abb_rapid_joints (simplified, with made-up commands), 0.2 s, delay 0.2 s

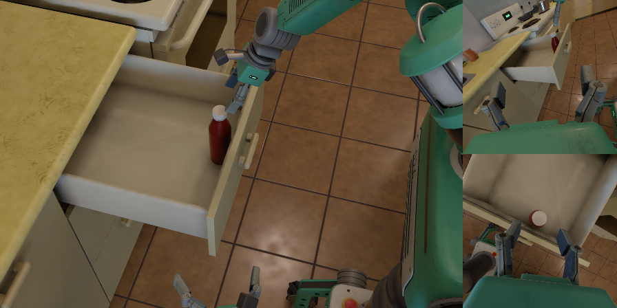R joints 154 -16 -8 124 79 -22 97, 494 -253 239, 41 10 -91, 24 -97 0, 64. L joints 141 52 12 137 89 -30 -11, 415 177 271, 43 -88 -22, -90 -40 -16, 116. Torso joints 256. Camera 305 537 1162, 13 -56 -82, -97 -24 0
T_ROB_R: MoveAbsJ [154.1,-15.7,-7.8,124.2,78.6,-22.3,97.0], v10, fine, tool0;
T_ROB_R: g_MoveTo 63.9;
T_ROB_L: MoveAbsJ [141.2,52.3,11.5,136.7,88.9,-30.3,-10.8], v10, fine, tool0;
T_ROB_L: g_MoveTo 116.0;
Set_torso [255.6];

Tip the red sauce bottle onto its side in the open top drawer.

T_ROB_R: MoveAbsJ [153.7,-16.9,-7.9,123.2,75.3,-22.9,102.4], v30, fine, tool0;
